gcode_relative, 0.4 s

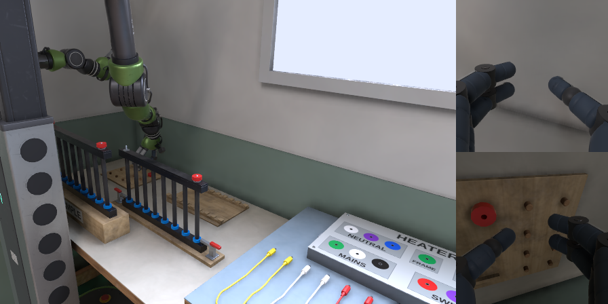R 374 117 70, -31 22 -93, -95 -12 29, 33, tips 0 -26 146, 12 24 147, -12 24 147. L 406 221 503, 97 -1 25, 25 -1 -97, 33, tips 0 25 145, 12 -25 147, -12 -25 147. Base. Camera -420 -995 619, 73 59 -34, 64 -77 3

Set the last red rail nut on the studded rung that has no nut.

T1 G91 G1 X20.7 Y-1.8 Z-3.1 A-5.9 B-9.7 C12.2 S33.3
T2 G91 G1 X0.0 Y0.0 Z0.0 A0.0 B0.0 C0.0 S32.9
